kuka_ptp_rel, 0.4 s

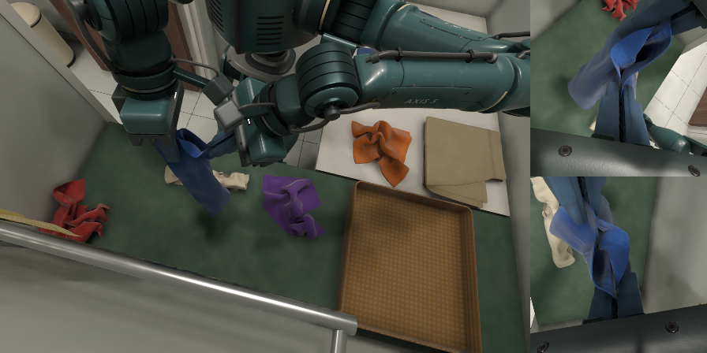R joints 122 7 -96 81 109 -86 -44, 473 46 1177, 25 6 -97, 86 44 26, 2. L joints 124 56 -104 118 117 -53 10, 433 101 1168, 29 -60 -74, -79 -59 18, 2. Torso joints 413. Base. Camera 577 235 1530, -34 -11 -93, -41 91 5

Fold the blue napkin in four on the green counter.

R: PTP_REL {A1 0.37, A2 -1.80, A3 -0.67, A4 -1.85, A5 0.45, A6 -1.92, A7 2.26}
R: GRIP(0.0)
L: PTP_REL {A1 -0.38, A2 -0.05, A3 1.13, A4 -1.27, A5 -0.78, A6 -2.85, A7 -8.09}
L: GRIP(5.2)
